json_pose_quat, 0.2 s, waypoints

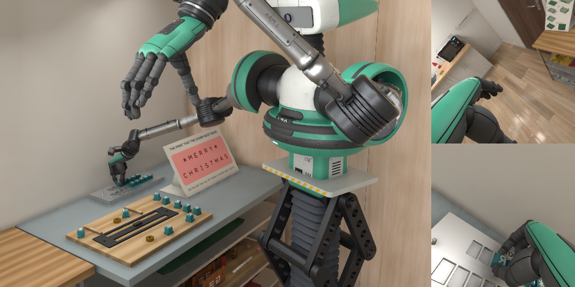R 285 -803 37, 0 0 -100, 32 -95 0, 7, tips 16 31 124, 16 60 126, 7 45 63, -10 43 56, -22 42 51. L 562 248 575, 0 0 -100, -100 0 0, 96, tips 15 12 123, 21 -106 124, 4 -106 125, -13 -107 122, -28 -104 102. Base. Camera 875 902 728, -51 -81 -29, -84 54 -3
{"right": {"position": [0.285, -0.803, 0.037], "rotation": [0.001, -0.987, -0.162, -0.001], "gripper": 0.007, "thumb": [0.016, 0.031, 0.124], "index": [0.016, 0.060, 0.126], "middle": [0.007, 0.045, 0.063], "ring": [-0.010, 0.043, 0.056], "little": [-0.022, 0.042, 0.051]}, "left": {"position": [0.562, 0.248, 0.575], "rotation": [0.002, 0.707, -0.707, 0.000], "gripper": 0.096, "thumb": [0.015, 0.012, 0.123], "index": [0.021, -0.106, 0.124], "middle": [0.004, -0.106, 0.125], "ring": [-0.013, -0.107, 0.122], "little": [-0.028, -0.104, 0.102]}, "base": [0.000, 0.000, 0.000]}

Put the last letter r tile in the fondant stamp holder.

{"right": {"gripper": 0.008, "thumb": [0.016, 0.029, 0.124], "ring": [-0.010, 0.041, 0.057], "little": [-0.021, 0.042, 0.051]}, "left": {"position": [0.561, 0.248, 0.575], "rotation": [0.000, 0.707, -0.707, 0.000]}, "base": [0.000, 0.000, 0.001]}
